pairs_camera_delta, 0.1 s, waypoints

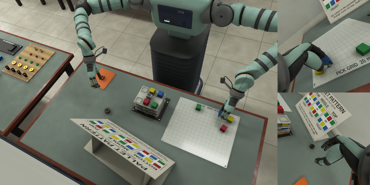R -210 -56 1103, 25 55 80, -12 83 -54, 38, tips 12 13 105, 18 64 105, 3 64 105. L 412 102 1039, -9 50 86, 32 -80 50, 19, tips 13 -23 104, 16 -55 105, 4 -55 105. Base. Camera 1008, -11 -55 -83

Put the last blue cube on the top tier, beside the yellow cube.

R: position x=-1 y=+0 z=+1 rotation rx=-0.4 ry=+0.4 rz=-0.2 grip=+1 thumb thumb_x=+0 thumb_y=+0 thumb_z=+0 index index_x=+1 index_y=+0 index_z=+0 | L: position x=-67 y=-41 z=-27 rotation rx=+0.0 ry=+0.1 rz=-0.6 grip=-15 thumb thumb_x=+1 thumb_y=-13 thumb_z=-4 index index_x=+1 index_y=+10 index_z=-3 middle middle_x=+0 middle_y=+5 middle_z=-2 | base forward=+0 left=+0 turn_left=+0.0
